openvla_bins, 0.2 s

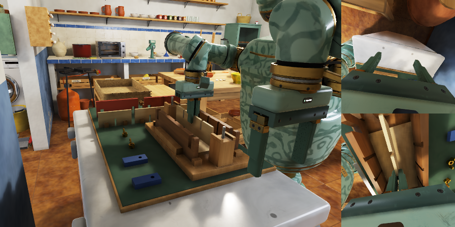R 70 16 719, -3 95 32, -91 11 -40, 5. L 172 76 359, -3 95 32, -91 11 -40, 88. Base. Camera 347, 4 -95 -32

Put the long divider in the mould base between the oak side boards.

128 130 128 128 128 128 0 128 128 128 128 128 128 204 128 128 128
